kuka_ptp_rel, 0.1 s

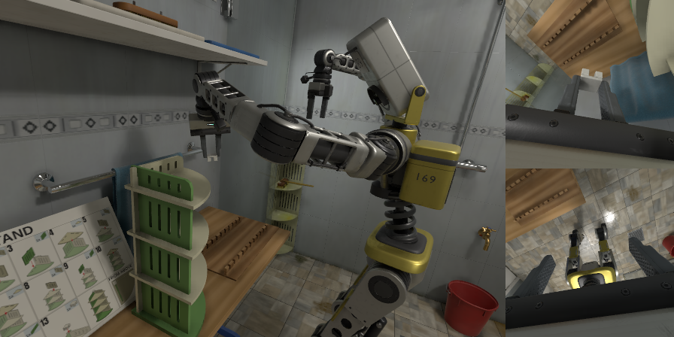R joints 147 24 -110 95 -39 94 -117, 348 -78 520, 0 0 -100, 0 -100 0, 110. L joints 118 69 -100 87 -68 91 -18, 466 366 406, 18 -29 -94, 62 77 -12, 29. Torso joints 447. Base. Camera -108 928 602, 57 -77 -28, -79 -61 8

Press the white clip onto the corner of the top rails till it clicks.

L: PTP_REL {A1 1.40, A2 1.21, A3 0.92, A4 -2.71, A5 -1.72, A6 2.03, A7 0.22}
L: GRIP(0.1)
